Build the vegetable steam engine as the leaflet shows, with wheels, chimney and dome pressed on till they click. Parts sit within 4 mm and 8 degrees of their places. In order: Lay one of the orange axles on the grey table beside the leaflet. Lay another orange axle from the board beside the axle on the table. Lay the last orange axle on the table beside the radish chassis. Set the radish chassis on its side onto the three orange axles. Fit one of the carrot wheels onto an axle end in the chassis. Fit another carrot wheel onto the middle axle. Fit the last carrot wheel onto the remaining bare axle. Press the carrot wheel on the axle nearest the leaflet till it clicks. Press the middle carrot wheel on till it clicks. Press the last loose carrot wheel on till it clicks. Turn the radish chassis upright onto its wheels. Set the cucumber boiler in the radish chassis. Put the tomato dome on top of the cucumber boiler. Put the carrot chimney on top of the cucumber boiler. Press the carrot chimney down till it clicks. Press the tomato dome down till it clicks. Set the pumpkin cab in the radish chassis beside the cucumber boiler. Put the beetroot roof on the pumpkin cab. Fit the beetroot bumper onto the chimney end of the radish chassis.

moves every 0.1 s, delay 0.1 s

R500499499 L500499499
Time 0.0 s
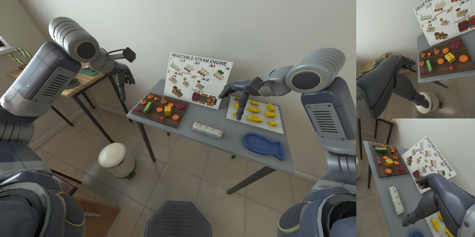C549 R547577334490599505467492594096t515488623i521606624m504606625r487607622l472604602e613578275 L445572354500600500497500400096t515512623i521394624m504394625r487393622l472396602e387560290

Rm500498500
Ri498500500m500481499r500489501l500498501
Ri496500500m500456485r500458494l502476507
Ri495500500m502445462r502437467l506446496
Rm502460457r503450448l507440468
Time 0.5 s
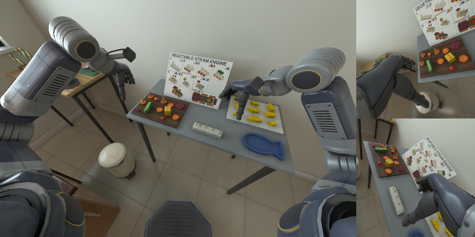C549 R547577334490599505467492594080t515488623i517606624m504560609r488561613l474576609e613578275 L445572354500600500497500400096t515512623i521394624m504394625r487393622l472396602e387560290

Ri498500500m502483470l505462455
Rl501489465
Rm500499494l500500486
Rt500501500i500499500m500500495r500501495l500501494
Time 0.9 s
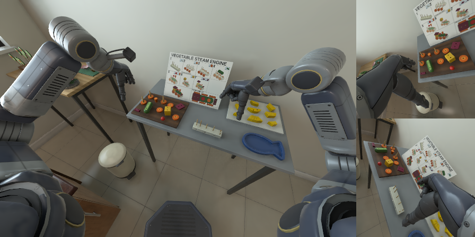C549 R547577334490599505467492594071t515488623i515605624m506543578r490539571l478538563e613578276 L445572354500600500497500400096t515512623i521394624m504394625r487393622l472396602e387560290

R495504496499497502500t500509501i500491501 L495497496
R487511492496492506500t500514501i500488501 L486494493
R477519488494488508500t500515501i500485501 L475489489
R468525484494488508500t500513500i500486500 L466485485
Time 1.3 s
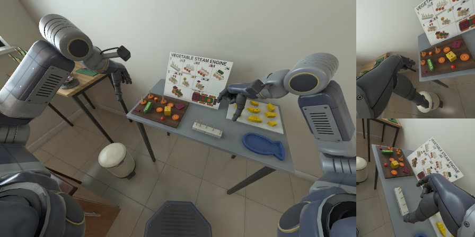C549 R540583330481598496456495590048t515503624i515590625m506544574r490540566l478539560e611584275 L437569350500600500497500400096t515512623i521394624m504394625r487393622l472396602e384561286

R462529482494488508500t500513500i500487500 L461482483
R460531481493488508500t500513500i500488500e485527500 L458481482e485497474
R463529482493489507500t500512500i500488500 L458481482e484493470
R468525484494490506500t500510500i500489500 L459481482e485487467
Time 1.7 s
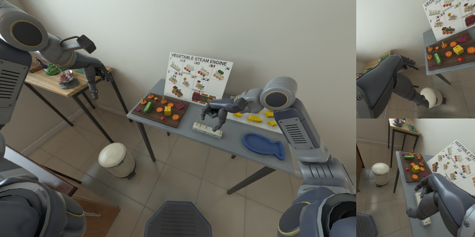C549 R525595323473595484443498582028t515517624i516575625m506543574r490540566l479539560e605596275 L421562344500600500497500400096t515512623i521394624m504394625r487393622l472396602e377559274

R476520487494490506500t500509500i500495500 L463482483e488488470
R483514491494490506500t500502500i500496500 L469484486
R491508495495493504500t500503500i499498500 L476488489
R497503498t500503499i500494499r500500499l500501499 L483492492
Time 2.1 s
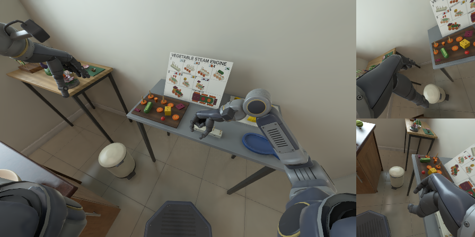C549 R516602319469591472432500574018t515523624i515569625m506543574r490540566l479539560e600602276 L407556338500600500496500400096t515512623i521394624m504394625r487393622l472396602e374556265

Rt501514497i502486497m500500497r500500497l501501498 L491495495
Rt500504499i500496499m500500499r500500499l501500500 L497497497
Rt500497501i499505501m500500501r500500501l500500501
hold
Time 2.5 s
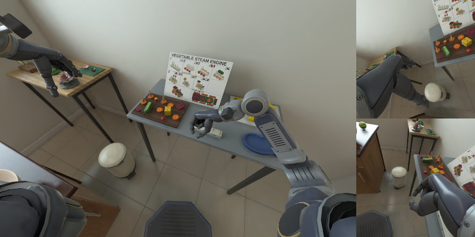C549 R516602318469591471432500573008t515530623i516563624m506543573r490540565l479539559e600602276 L404554337500600500496500400096t515512623i521394624m504394625r487393622l472396602e373556263

L501500499
hold
hold
L502499498
R502499499
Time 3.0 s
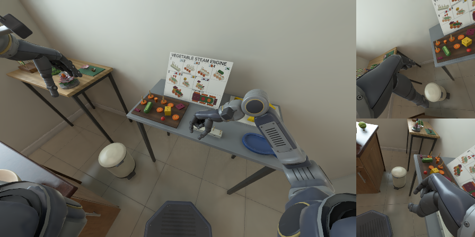C549 R516602319469591471432500574015t515526624i515568625m506543574r490540566l478539560e600602276 L404554337500600500497500400096t515512623i521394624m504394625r487393622l472396602e373556263

hold
hold
hold
R500500498 B502503496
B509509485
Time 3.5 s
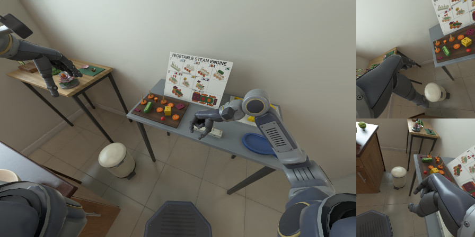C549 R516602319469591471432500574015t515526624i515568625m506543574r490540566l478539560e600602276 L405554337500600500497500400096t515512623i521394624m504394625r487393622l472396602e373556264

B518518470
B526526456
B533532444
B539537436
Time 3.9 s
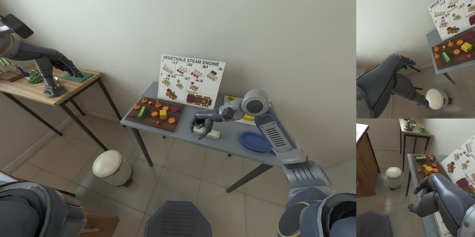C549 R516602319469591472432500574015t515526624i515568625m506543574r490540566l478539560e600602277 L405554338500600500497500400096t515512623i521394624m504394625r487393622l472396602e373556264

B542540431
B543540429
B542539430
B539536436
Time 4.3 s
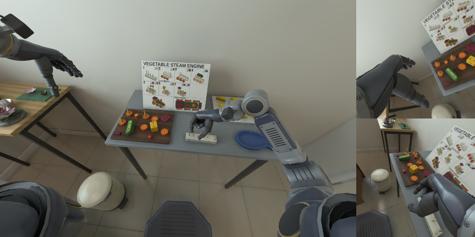C549 R516602319469591471432500574015t515526624i515568625m506543574r490540566l478539560e601602276 L405555337500600500497500400096t515512623i521394624m504394625r487393622l472396602e374556263

B533532444
B526526455
B518519468
B510510483
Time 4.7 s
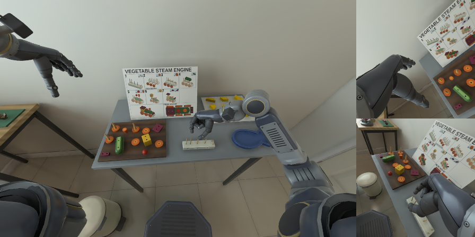C549 R517602318469591471432500574015t515526624i515568625m506543574r490540566l478539560e601602274 L405555336500600499497499400096t515512623i521394624m504394625r487393622l472396602e374556262

hold
hold
hold
hold
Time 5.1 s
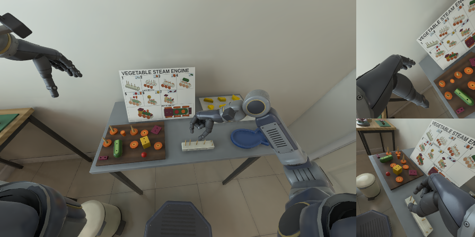C549 R516602318469591472432500574015t515526624i515568625m506543574r490540566l478539560e600602276 L405554337500600500497500400096t515512623i521394624m504394625r487393622l472396602e373556264

hold
hold
hold
hold
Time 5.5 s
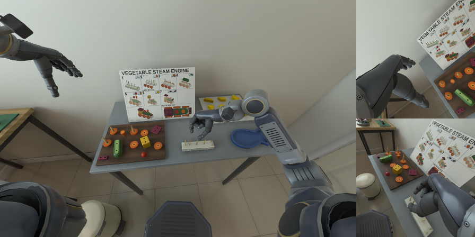C549 R516602318469591471432500574015t515526624i515568625m506543574r490540566l478539560e600602275 L405554337500600500497500400096t515512623i521394624m504394625r487393622l472396602e373556263

hold
hold
R491502502499509502500
R480504506498518503500
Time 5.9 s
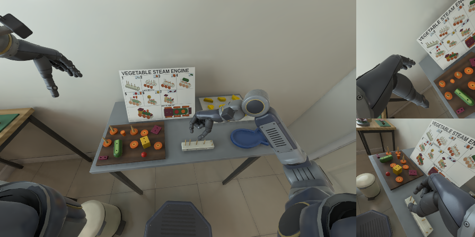C549 R514602319466590473436500577015t515526624i515568625m506543574r490540566l478539560e599603276 L405554337500600500497500400096t515512623i521394624m504394625r487393622l472396602e373556263

R469507508497522504500
R461509511497522504500
R456509512498520504500
R454510513499519504500
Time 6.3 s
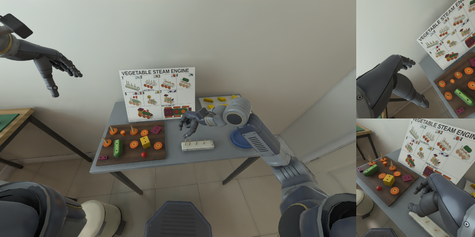C549 R498606324454587481463501593015t515526624i515568625m506543574r490540566l478539560e591606282 L405554337500600500497500400096t515512623i521394624m504394625r487393622l472396602e373556263

R454511513500517504500e467503522
R454511513500516504500e465502521
R455511513500516504500e461503520
R454512513500517504500e458502518
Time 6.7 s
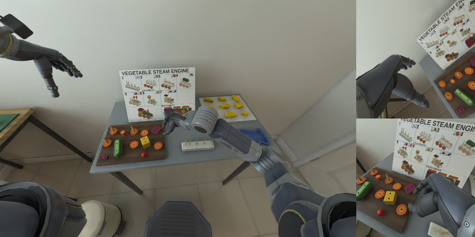C549 R477610331446584493487500599015t515526624i515568625m506543574r490540566l478539560e575607291 L405554337500600500497500400096t515512623i521394624m504394625r487393622l472396602e373556263

R454513513500517504500e456501515
R455513513501517504500e454499512
R456514513501518504500e452499509
R457515512501519504500e451497506
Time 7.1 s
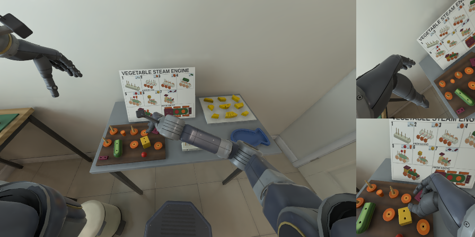C549 R457616338441580507513500599015t515526624i515568625m506543574r490540566l478539560e555607297 L405554337500600500497500400096t515512623i521394624m504394625r487393622l472396602e373556263

R463516510502519504500e453496502
R470515509502518504500
R479512507501513503500
R487509504501508502500
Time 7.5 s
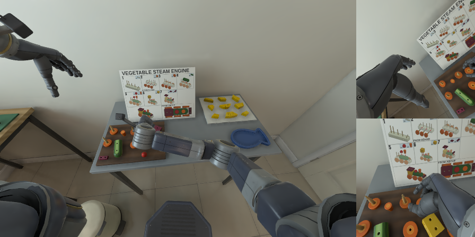C549 R443623343441577523537500593015t515526624i515568625m506543574r490540566l478539560e538605297 L405554337500600500497500400096t515512623i521394624m504394625r487393622l472396602e374556263

R495505501
R500502499500501500500
R502500499
hold
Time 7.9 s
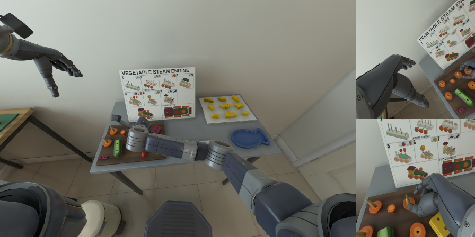C549 R441624343441577526540500592015t515526624i515568625m506543574r490540566l478539560e536605296 L405554337500600500497500400096t515512623i521394624m504394625r487393622l472396602e374556263

R500500500t500505500i500496500
R495507501t500506500
R490514503t500506500i500495500
R489516503t500505500i500495500
R491513503t499504500i500495500
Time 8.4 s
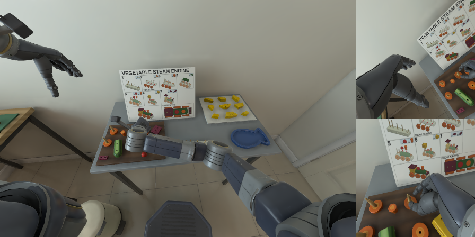C549 R438629345441577526540500592007t515532624i515563625m506543574r490540566l478539560e533605295 L405554337500600500497500400096t515512623i521394624m504394625r487393622l472396602e374556263

R496506501t499504500i500495500
R500500500t500504500i501495500
Rt500505500i500495500
R501499499t500502499i500497499
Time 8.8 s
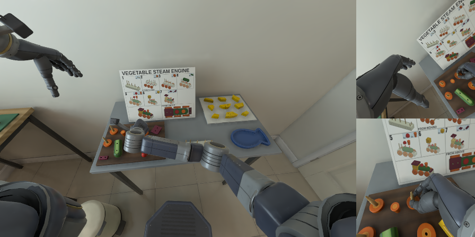C549 R436631345441577526540500592001t515535625i516558626m506543574r490540566l478539560e532605295 L405554337500600500497500400096t515512623i521394624m504394625r487393622l472396602e374556263

Rt501507497i501493497m500500498r500500499l501500499
Rt501511496i502489496m500500497r500500497l501500497
Rt502513496i502488496m500500497
Ri502488496m500500497r500500497l501500497
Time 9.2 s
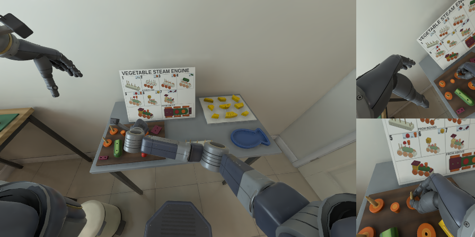C549 R436631345441577526540500592000t515536624i516557625m506544572r490540564l479539558e532605295 L405554337500600500497500400096t515512623i521394624m504394625r487393622l472396602e374556263

R502498499500501500500t501513495i502487495m500500497r500500497l500500498
R506490500500502500500m500500497r500500497l500500498
R513481501500504500500m500500497r500500497l500500498e504494506
R528480504500506500500t502514496i502487495m500500497r500500497l500501498e515499505
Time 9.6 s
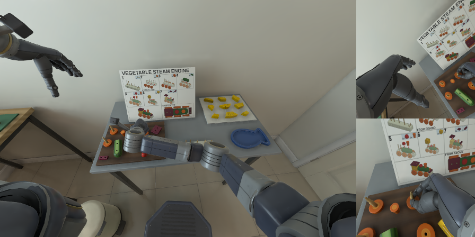C549 R438629346442577527542500591000t514537624i516556625m506544569r490540561l479539555e533604296 L405554337500600500497500400096t515512623i521394624m504394625r487393622l472396602e374556263

R543484507500507500500m500500497l500501498e526506502
R552490508500507500500m500500497r500501498l500501498e533510498
R554494508500507500500e535512495
R553498508500506500500t502514495m500501497r499501498l500501498e535512492
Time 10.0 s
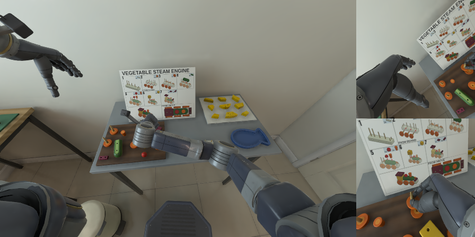C549 R457623349445577533551500586000t515537624i516557625m506544565r491541558l479541552e546609295 L405554337500600500497500400096t515512623i521394624m504394625r487393622l472396602e374556263

R553501509500506500500e535512489
R553502509500506500500e534512485
R553504509500506500500r500502499e532513482
R552508509500507500500e529513479
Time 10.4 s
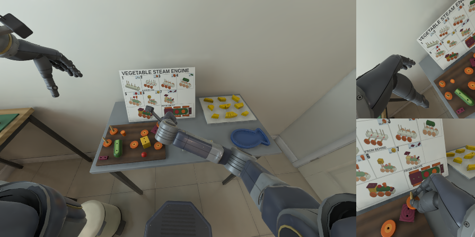C549 R480623353448577538559500581000t515537624i516557625m506545563r490541556l478541551e562614289 L405554337500600500497500400096t515512623i521394624m504394625r487393622l472396602e373556263

R550512508500507500500e526512477
R541516506500507500500
R531519504500507500500
R517518502500505500500
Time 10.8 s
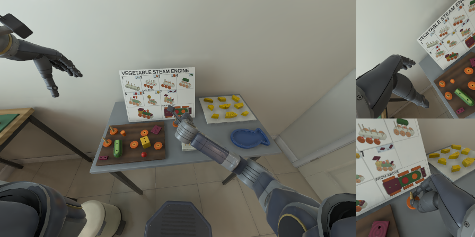C549 R499629357452576543567501574000t515537624i516557625m506545563r490543556l478542551e570620278 L405554337500600500497500400096t515512623i521394624m504394625r487393622l472396602e373556263

R506515500
R501509499
hold
R501500499
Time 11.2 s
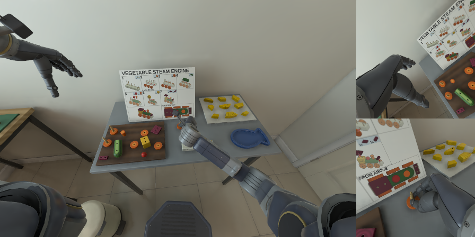C549 R502635358453576544569501572000t515537624i516557625m506545563r490543556l478542551e570622276 L405554337500600500497500400096t515512623i521394624m504394625r487393622l472396602e373556263

hold
Rt502510497i502490497
Rt501504499i501497499
Rt500499500i500501500
R501500499501500501500t499498500i499502500
Rt500497500i499503500
R501499499501500501500t500496500i499504500
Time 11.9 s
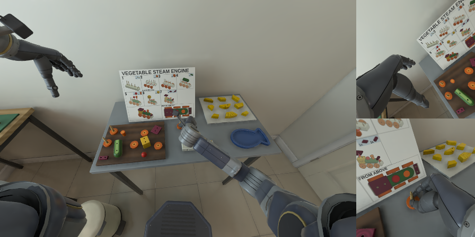C549 R502635358453576545569501572002t515535624i516559626m506545563r490543556l478542551e570622275 L405554337500600500497500400096t515512623i521394624m504394625r487393622l472396602e373556263

R502497498t500491500i499509500m500499505r500498504l500499504
R506490494t500492500m500499504r500499504l500499503e505499499
R509481490m500499507r500498507l501498506e507498500
R502469488l500500503e501494510
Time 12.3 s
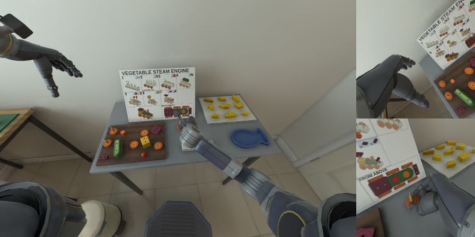C549 R504632356452575545569501572014t515527624i515567626m506544567r490541559l478540554e572622274 L405554337500600500497500400096t515512623i521394624m504394625r487393622l472396602e373556263

R490461488m500501504r500500504l500500503e493488523
R473464490500495500500m500500502r500500502l500500502e486484531
R459473493500490500500m500500502r500500502e482483531
R453481495500486500500m500500502r500500502e481483527
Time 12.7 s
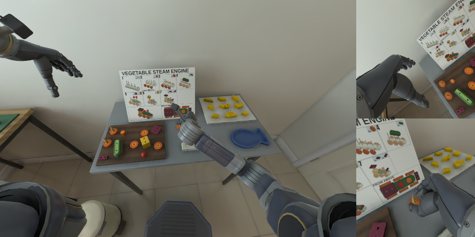C549 R496617352450575543565501576015t515526624i515569626m506544571r490540564l478540558e567615286 L405554337500600500497500400096t515512623i521394624m504394625r487393622l472396602e373556263

R451486496500483500500m500500502l501500501e482483523
R450490496500482500500m500500502r500500501e481484520
R450493496500483500500e479485518
R449496497500484500500l500499501e477485516
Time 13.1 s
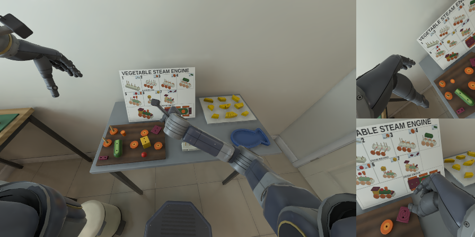C549 R473612350442576529545501589015t515526624i515569626m507543574r490540566l479540559e558608295 L405554337500600500497500400096t515512623i521394624m504394625r487393622l472396602e373556263

R448498498500484500500e475485514
R448499498501484500500e475486511
R449502498501483500500e474486510
R449504498500483500500e474485508
